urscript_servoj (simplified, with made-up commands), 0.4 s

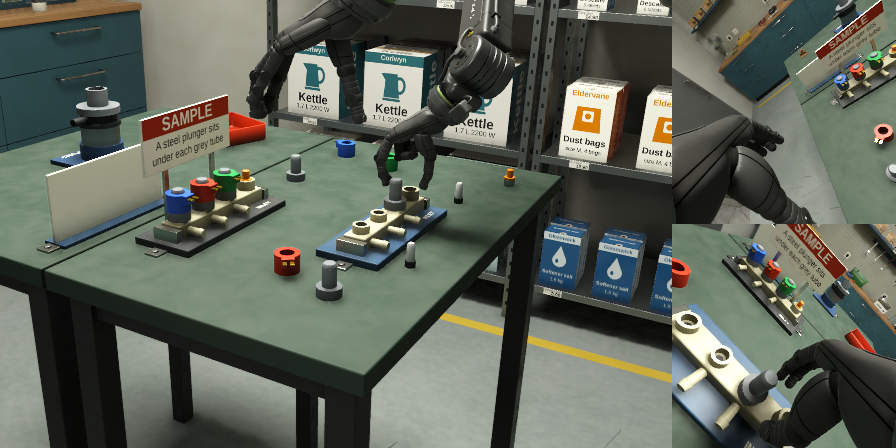R joints 96 19 -122 113 43 -72 117, 476 -27 73, 1 0 -100, 100 -9 1, 43, tips 12 11 104, 20 67 105, 5 67 105, -8 34 52, -18 33 47. L joints 127 76 -123 116 74 -62 45, 506 334 260, 0 0 -100, -100 0 0, 81, tips 13 10 103, 18 -89 104, 3 -90 105, -11 -90 102, -24 -88 86. Torso joints 787. Base. Camera 261 1067 447, 26 -89 -37, -96 -29 2
right: servoj([1.6672, 0.3250, -2.1378, 1.9780, 0.7540, -1.2615, 2.0463])
right: rq_move(118)
right: set_thumb([0.012, 0.011, 0.104])
right: set_index([0.020, 0.067, 0.105])
right: set_middle([0.005, 0.067, 0.105])
right: set_ring([-0.008, 0.034, 0.052])
right: set_little([-0.018, 0.033, 0.047])
left: servoj([2.2248, 1.3193, -2.1397, 2.0326, 1.2981, -1.0740, 0.7824])
left: rq_move(0)
left: set_thumb([0.013, 0.010, 0.103])
left: set_index([0.018, -0.089, 0.104])
left: set_middle([0.003, -0.090, 0.105])
left: set_ring([-0.011, -0.090, 0.102])
left: set_little([-0.024, -0.088, 0.086])
set_torso([0.787])
set_base([0.000, 0.000, 0.0000])

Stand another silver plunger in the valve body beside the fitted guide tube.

right: servoj([1.6692, 0.7903, -2.2722, 2.2789, 0.4273, -1.0194, 1.7211])
right: set_middle([0.005, 0.068, 0.105])
right: set_ring([-0.008, 0.033, 0.055])
right: set_little([-0.018, 0.033, 0.049])
left: servoj([2.2111, 1.3230, -2.1335, 2.0339, 1.2899, -1.0700, 0.7839])
set_torso([0.790])
